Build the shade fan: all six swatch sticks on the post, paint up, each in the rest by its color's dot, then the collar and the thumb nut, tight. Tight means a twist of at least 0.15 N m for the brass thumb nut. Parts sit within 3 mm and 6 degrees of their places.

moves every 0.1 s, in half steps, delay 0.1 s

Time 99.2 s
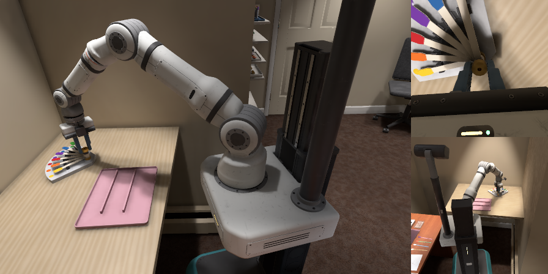C530 R372637463500600500588500548025e445527437

R500500500500620500500
R500500500501620498500
R500500500501618498500
R500500500501618498500
R500500500502618501500
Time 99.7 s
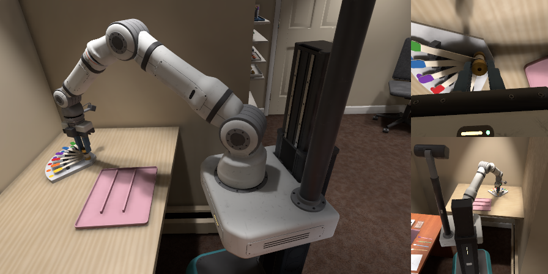C530 R372637463500600500586500450025e445527437

R500500500503618499500
R500500500500618500500
R500498500500620500500
R500498500500596500500
R500498500500550500500
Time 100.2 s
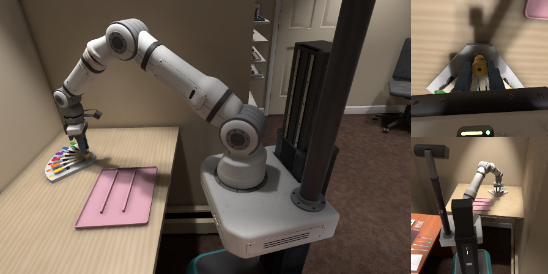C530 R372637463500600500502500400025e445527437

R500498500500514500500
hold
hold
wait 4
R500496500500500500510
R500496500500500500507
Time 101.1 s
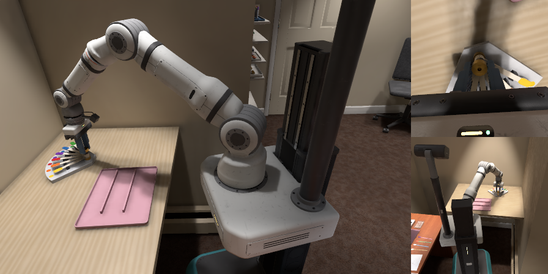C530 R372637463500600500489500401028e445527437

hold
hold
R500502500500476500500
R502500501500432500500
R500500500500396500500
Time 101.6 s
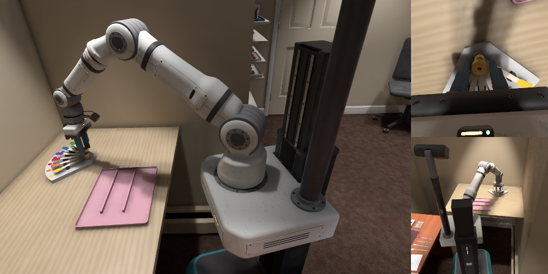C530 R372637463500600500509500400032e445527437

R500500500500384500500
R500500500500382500500
R502500501500382500500
R502498501498382499500
R500500500498382499500
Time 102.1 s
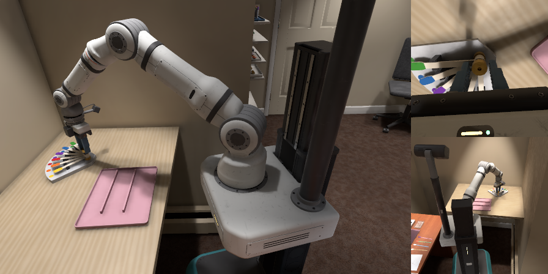C530 R373637463500600500590500455032e445527437

R500500500497382501500
R501500498499382502500
R500498500500382500500
R500498500500380500500
R500500500500380500500
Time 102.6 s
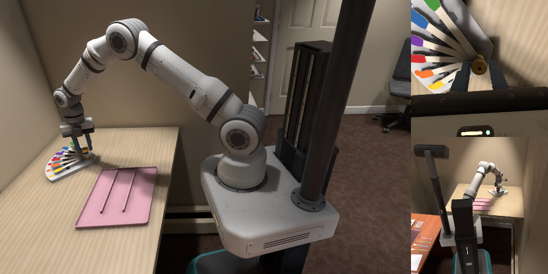C530 R372637463500600500584500554032e445527437

R502500501500382500500
R500500500500382500500
R500500500500382500500
R500500500500382500500
R500498500500382500500
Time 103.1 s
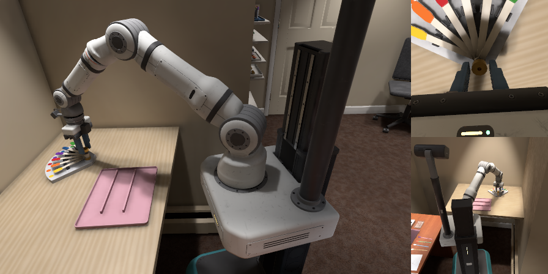C530 R373637463500600500498500600032e445527436

R500498500498382499500
R500500500498382499500
R500500500500382500500
R500500500499382502500
R500500500499382502500
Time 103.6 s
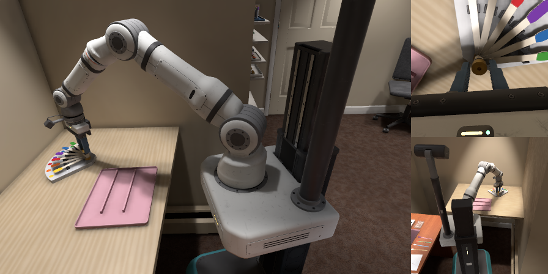C530 R372637463500600500413500550032e445527437

R502500501500382500500
R500500500500380500500
R501498498500380500500
R500500500500382500500
R500500500500382500500
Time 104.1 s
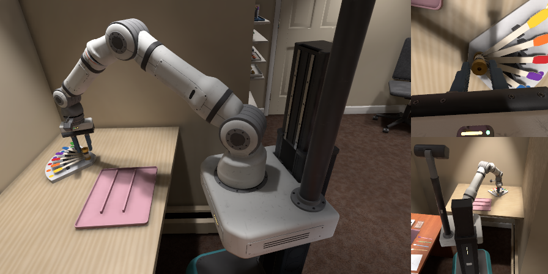C530 R372637463500600500413500451032e445527436

R500500500499406502500
R500498500499450502500
R502498501500486500500
hold
R500500500500500500468
